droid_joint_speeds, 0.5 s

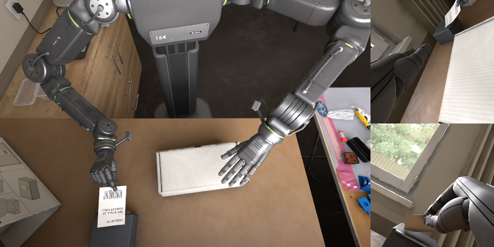R joints 14 62 -51 108 106 46 -41, 542 -277 956, 86 18 -47, 49 -10 86, 0, tips 11 36 104, 14 43 105, 5 37 56, -8 34 51, -18 33 46. L joints 93 49 -109 103 94 -27 -7, 539 104 991, 9 -15 -99, -54 83 -17, 25, tips 47 -87 62, 22 -121 81, 3 -128 86, -15 -121 82, -34 -103 72. Torso joints 770. Base. Camera 677 -62 1560, -45 5 -89, 17 98 -3

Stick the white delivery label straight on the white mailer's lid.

[0.06, 0.06, 0.01, 0.36, 0.37, 0.10, -0.43, 1.00, 0.000, 0.000, 0.000, 0.000, 0.000, 0.000, 0.000, 0.002, -0.006, 0.000, 0.002, -0.007, -0.001, 0.002, -0.004, 0.00, 0.00, 0.00, 0.00, 0.00, 0.00, 0.00, 0.69, 0.000, 0.000, 0.000, 0.000, 0.000, 0.000, 0.000, 0.000, 0.000, 0.000, 0.000, 0.000, 0.000, 0.000, 0.000, 0.000, 0.000, 0.000, 0.000]
